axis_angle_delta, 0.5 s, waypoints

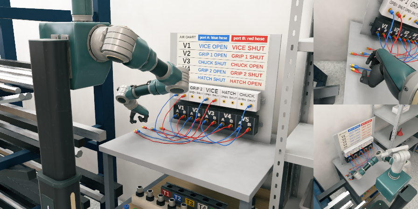R 493 124 63, 12 26 -96, 91 -43 0, 11, tips 17 28 106, 18 66 108, 6 43 74, -10 41 66, -22 39 60. Base. Camera -649 -842 562, 78 57 -26, 59 -80 0

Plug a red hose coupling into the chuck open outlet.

position: -0.1 2.4 -6.1; rotation: -0.44 -0.56 -0.70 0.5; gripper: 1.1; thumb: 0.0 0.0 0.0; index: 0.0 0.0 -0.1; middle: 0.0 0.0 0.0; ring: 0.0 0.0 0.0; little: 0.0 0.0 0.0
base: 0.0 0.0 0.0
